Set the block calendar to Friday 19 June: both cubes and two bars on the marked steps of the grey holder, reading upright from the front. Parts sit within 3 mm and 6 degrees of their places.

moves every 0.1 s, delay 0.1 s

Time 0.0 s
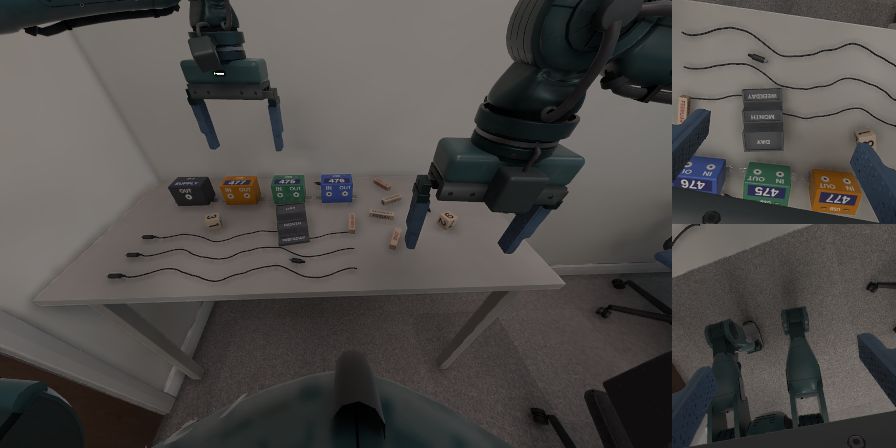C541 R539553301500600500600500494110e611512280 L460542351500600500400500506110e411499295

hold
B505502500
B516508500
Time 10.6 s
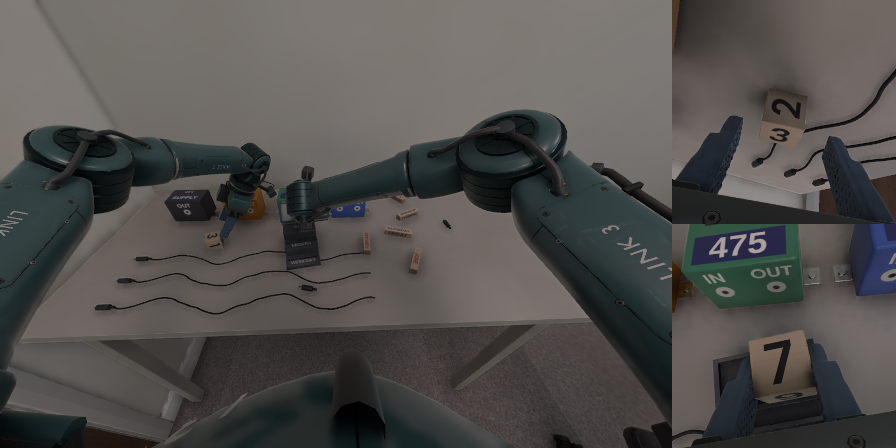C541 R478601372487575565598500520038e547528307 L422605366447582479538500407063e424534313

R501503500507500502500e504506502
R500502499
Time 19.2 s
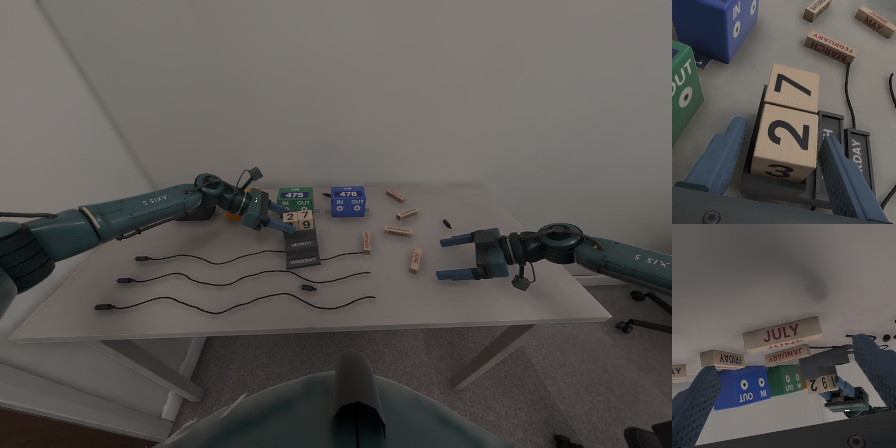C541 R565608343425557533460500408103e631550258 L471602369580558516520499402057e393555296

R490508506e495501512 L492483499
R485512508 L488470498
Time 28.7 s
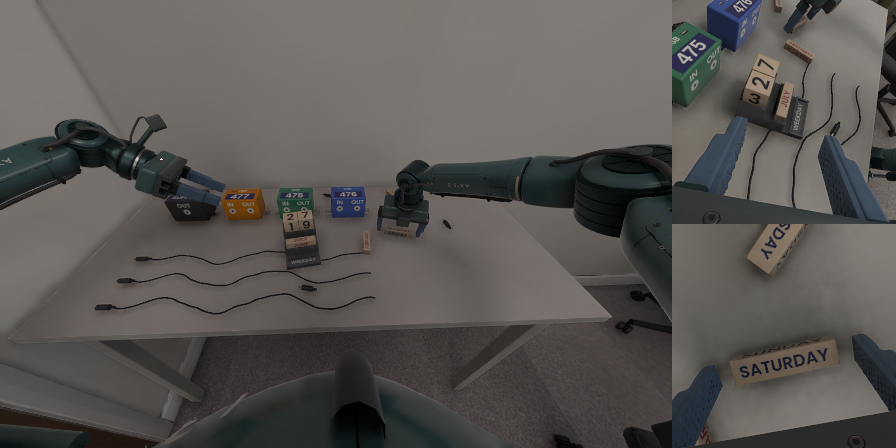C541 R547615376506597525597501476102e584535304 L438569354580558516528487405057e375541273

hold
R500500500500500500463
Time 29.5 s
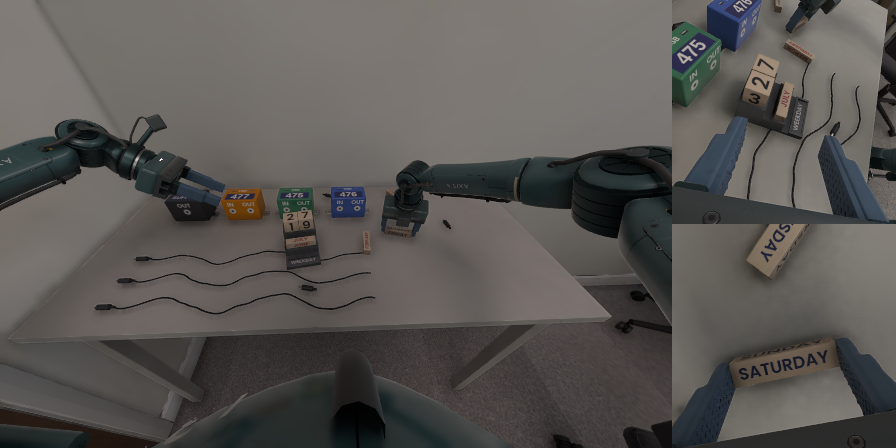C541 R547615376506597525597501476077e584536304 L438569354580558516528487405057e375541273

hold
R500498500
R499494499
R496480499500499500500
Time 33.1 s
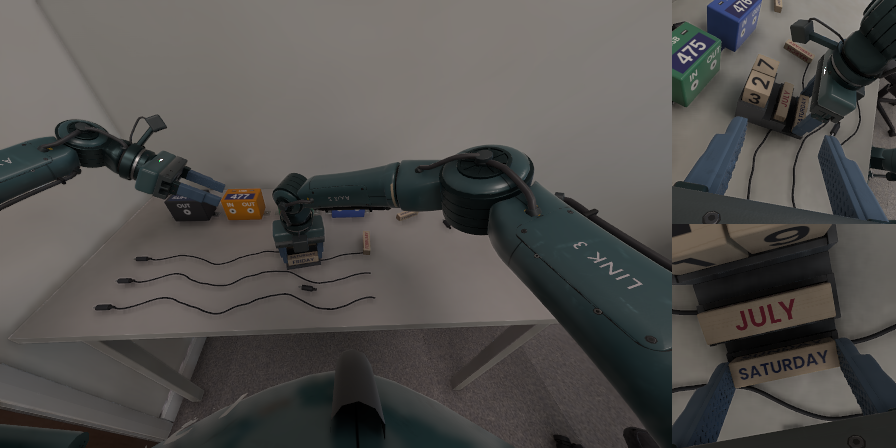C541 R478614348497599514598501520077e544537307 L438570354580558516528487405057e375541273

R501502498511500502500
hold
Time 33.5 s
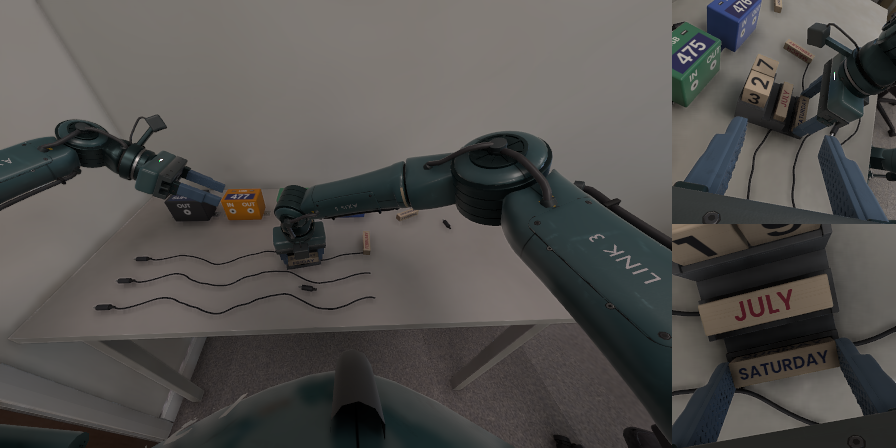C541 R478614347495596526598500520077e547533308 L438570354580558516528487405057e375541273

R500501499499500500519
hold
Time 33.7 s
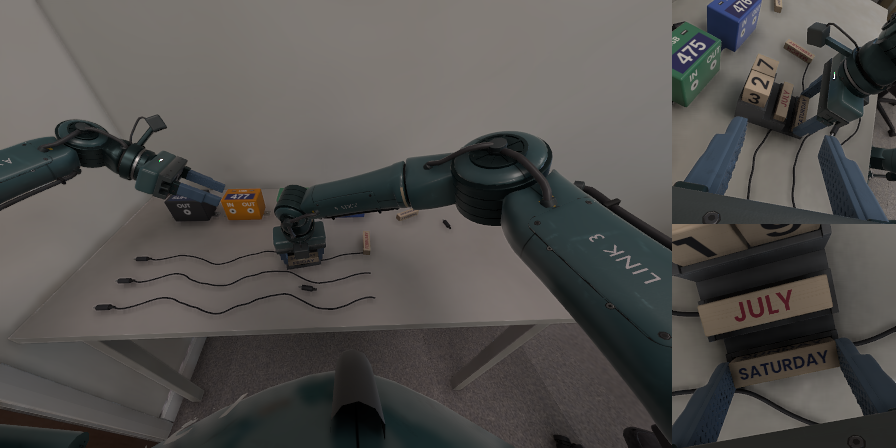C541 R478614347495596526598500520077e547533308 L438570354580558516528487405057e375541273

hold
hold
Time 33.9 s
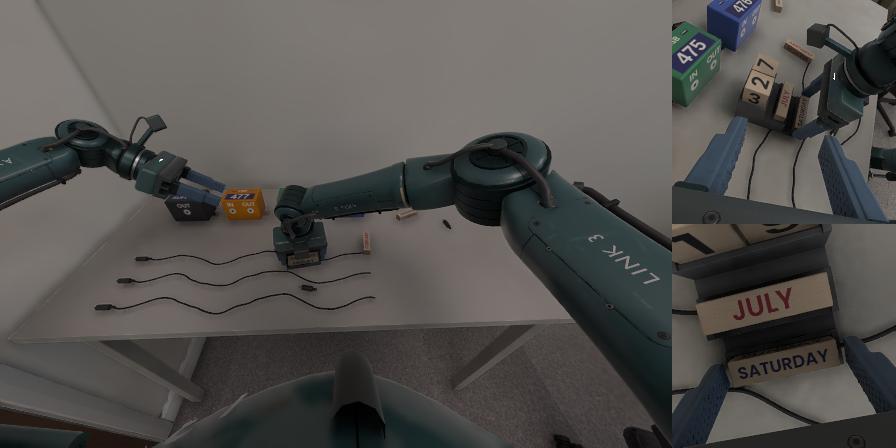C541 R478614347495597525598500520094e547533308 L438570354580558516528487405057e375541273

hold
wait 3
R500495500
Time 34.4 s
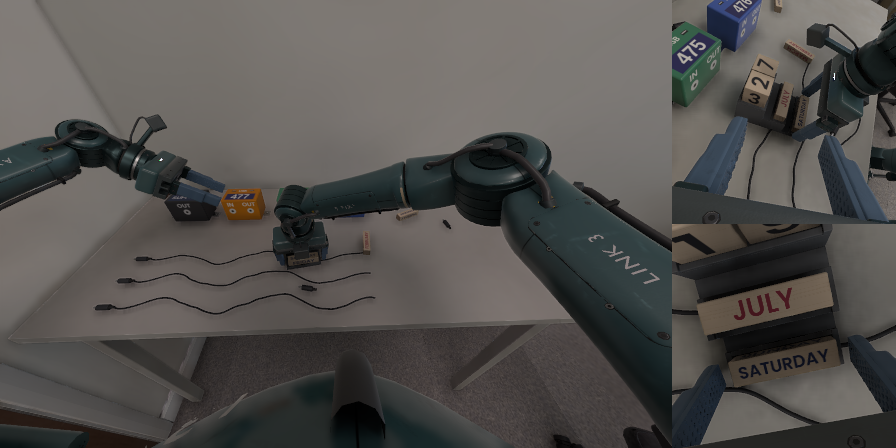C541 R478614347495597525598500520096e547533308 L438570354580558516528487405057e375541273

R500487499500500500514
R500470497e505477497
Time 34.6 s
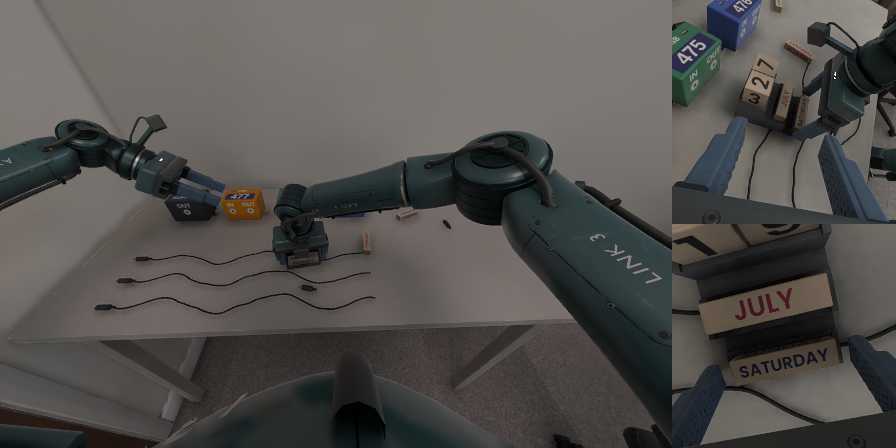C541 R478613347495597525598500520096e547533308 L438570354580558516528487405057e375541273

R501454495
R501442495
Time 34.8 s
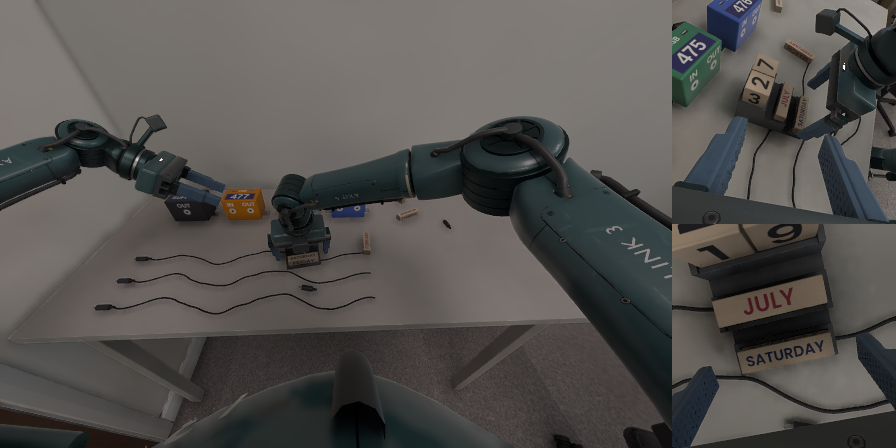C541 R478606346495597525598500520110e548529307 L438570354580558516528487405057e375541273

R502441495500500500500
R501447495
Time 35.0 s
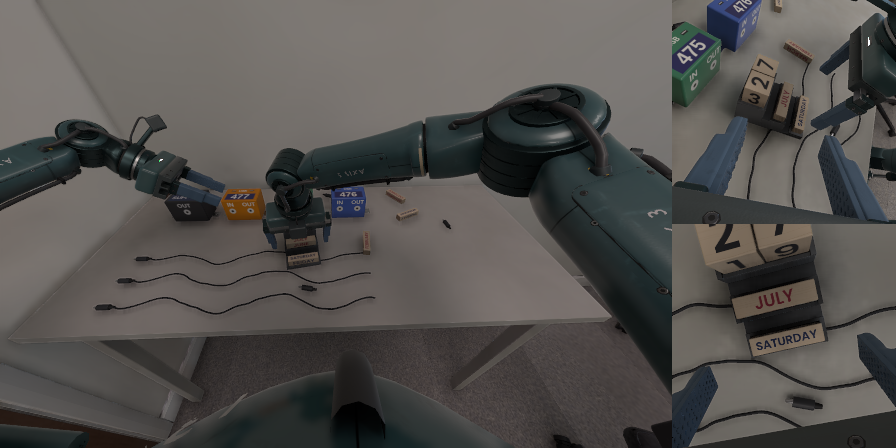C541 R478593345495597525598500520110e549522306 L438570354580558516528487405057e375541273

R501457496
R500472498
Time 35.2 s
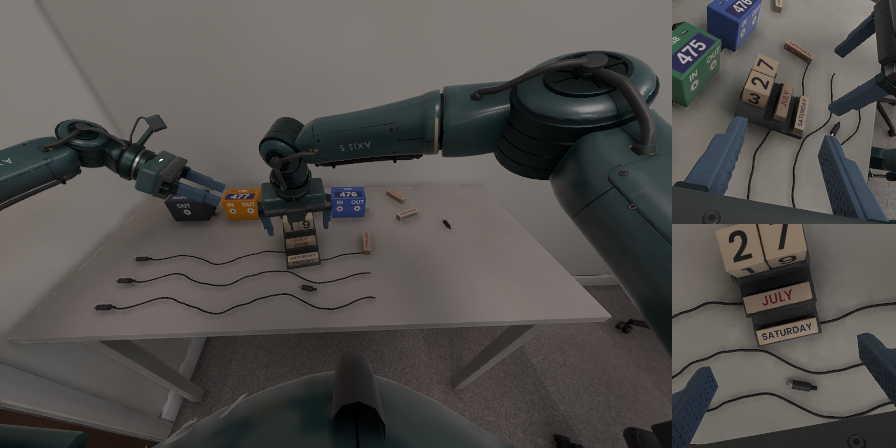C541 R479583344494597525598500520110e551516305 L438570354580558516528487405057e374541273

R500485500
R500494500
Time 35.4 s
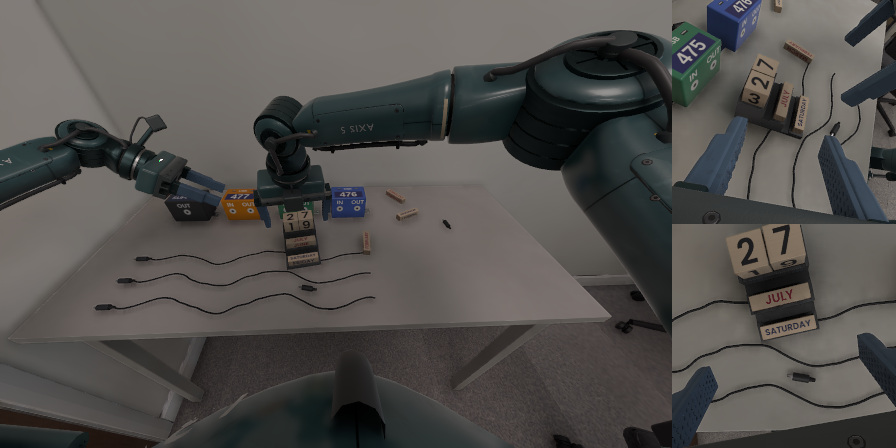C541 R479578343495597525598500520110e552513304 L438570354580558516528487405057e375541273

R500498500
hold
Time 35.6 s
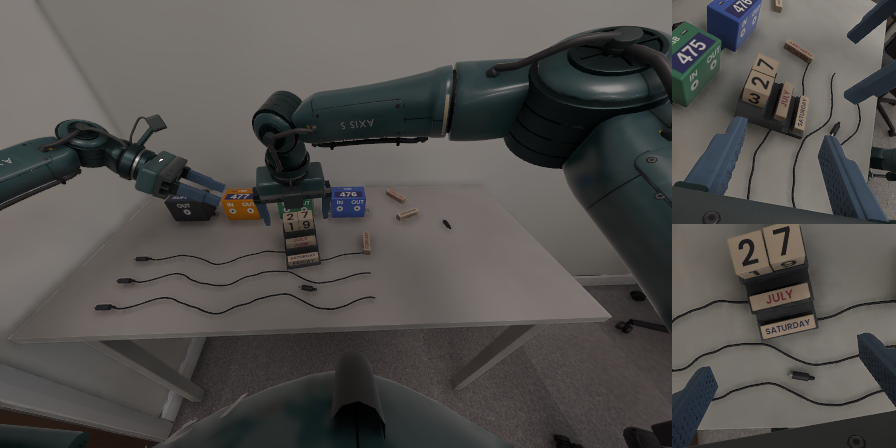C541 R479577343495597525598500520110e552513303 L438570354580558516528487405057e375541273

hold
hold
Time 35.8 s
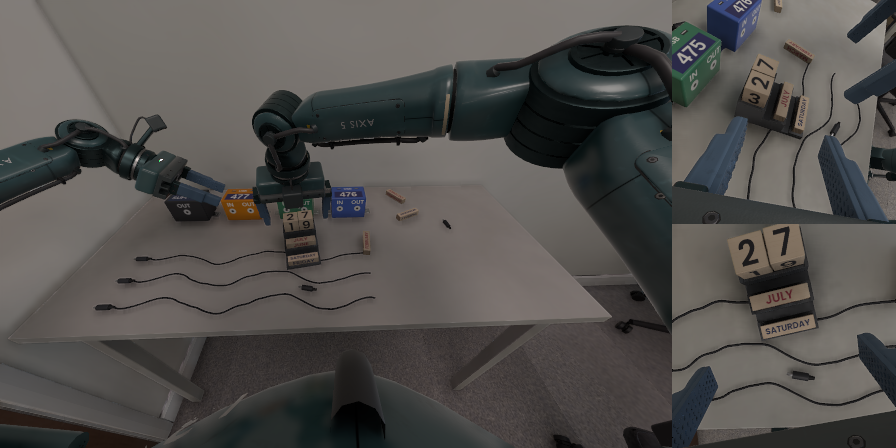C541 R479577343495597525598500520110e552513303 L438570354580558516528487405057e375541273

hold
hold
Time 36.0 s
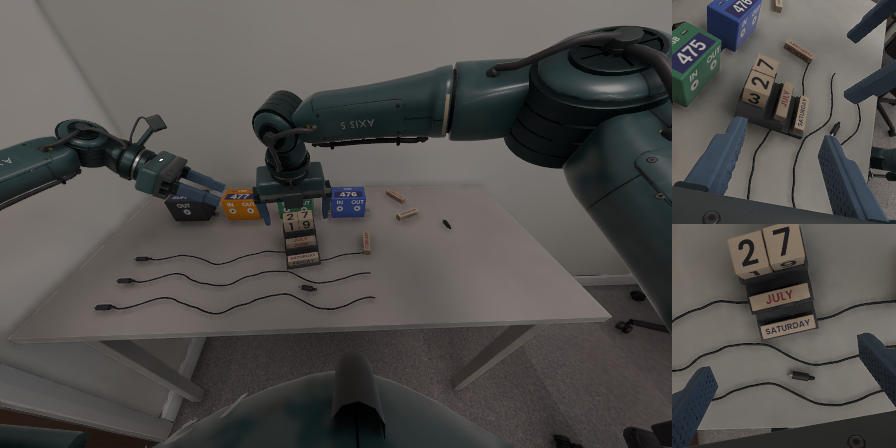C541 R479577343495597525598500520110e552513303 L438570354580558516528487405057e375541273

hold
hold
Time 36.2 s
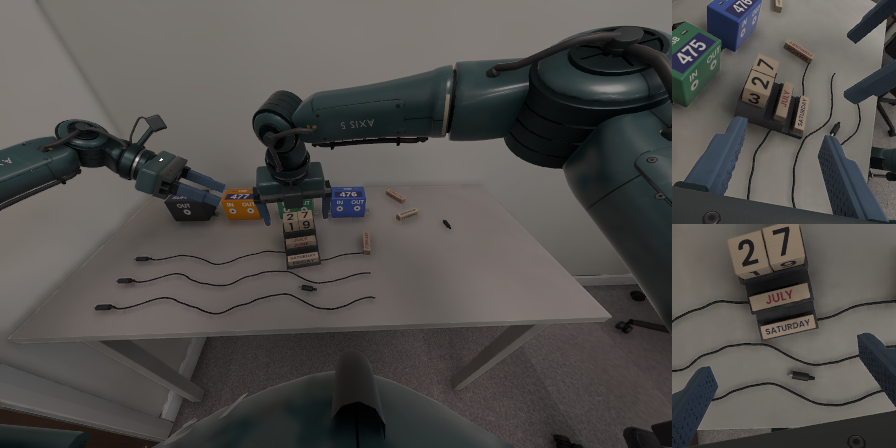C541 R479577343495597525598500520110e552513303 L438570354580558516528487405057e375541273

hold
hold
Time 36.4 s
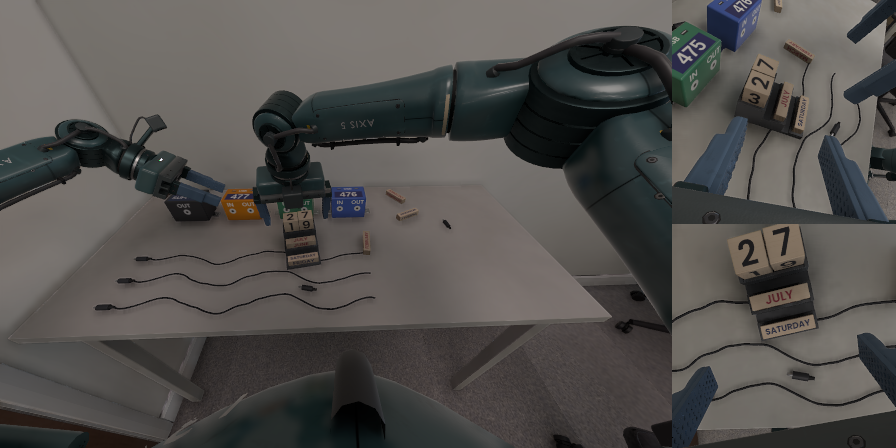C541 R479577343495597525598500520110e552513303 L438570354580558516528487405057e375541273

done
